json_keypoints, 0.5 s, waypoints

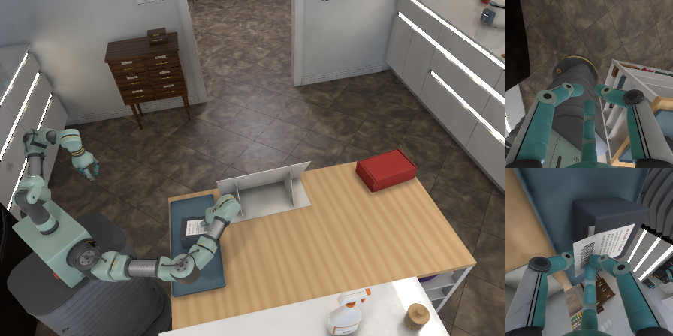R 475 -376 94, -11 57 -82, -16 80 58, 15, tips 0 -25 147, 8 5 148, -9 8 148. L 324 235 175, 0 0 -100, 100 0 0, 22, tips 0 19 147, 16 -9 147, -16 -9 146. Base. Camera -52 -1166 1370, 51 47 -72, 61 -79 -8
{"right": {"points": [487.8, -443.4, 191.9, 477.5, -389.4, 83.9, 471.9, -361.7, 103.8], "thumb": [0.0, -24.7, 147.1], "index": [7.7, 5.4, 147.5], "middle": [-9.0, 7.6, 147.7]}, "left": {"points": [323.7, 235.6, 295.0, 344.3, 235.3, 175.0, 302.7, 235.4, 175.1], "thumb": [0.0, 19.3, 146.8], "index": [16.0, -9.2, 146.5], "middle": [-16.2, -9.2, 146.4]}, "base": [0.0, 0.0, 0.000]}

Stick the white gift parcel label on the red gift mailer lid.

{"right": {"points": [487.8, -444.3, 193.3, 476.5, -386.4, 88.1, 472.8, -367.2, 101.7], "thumb": [0.0, -9.2, 141.0], "index": [-11.0, -6.3, 135.5], "middle": [9.1, -5.6, 135.3]}, "left": {"points": [323.8, 235.4, 295.0, 344.7, 235.0, 175.0, 302.7, 235.1, 175.1], "thumb": [0.0, 19.1, 146.8], "index": [16.6, -9.9, 146.4], "middle": [-16.6, -9.8, 146.3]}, "base": [-0.1, -0.3, 0.000]}
